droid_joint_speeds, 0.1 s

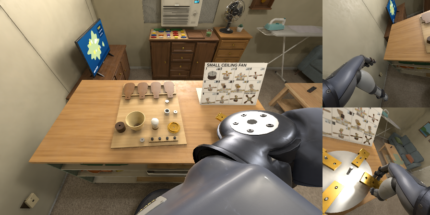R joints 56 143 -130 122 -5 -29 137, -18 -618 167, 1 -1 -100, 14 -99 1, 28, tips 15 25 124, 24 67 125, 7 67 125, -10 43 56, -22 42 51. L joints 67 94 -38 138 86 -82 46, 379 332 432, 0 0 -100, -100 0 0, 96, tips 15 12 123, 21 -106 124, 4 -106 125, -13 -107 122, -28 -104 102. Torso joints 868. Base. Head -40 50. Camera 108 -49 716, 49 -41 -77, -64 -77 0

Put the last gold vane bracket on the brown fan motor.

[0.06, 0.01, -0.06, -0.02, -0.06, -0.01, 0.01, 0.86, 0.000, 0.000, 0.000, 0.000, 0.000, 0.000, 0.000, 0.000, 0.000, 0.000, 0.000, 0.000, 0.000, 0.000, 0.000, -0.01, 0.07, -0.03, 0.01, 0.01, 0.07, -0.02, 0.00, 0.000, 0.000, 0.000, 0.000, 0.000, 0.000, 0.000, 0.000, 0.000, 0.000, 0.000, 0.000, 0.000, 0.000, 0.000, 0.005, 0.000, 0.000, 0.00, 0.00, 0.00]
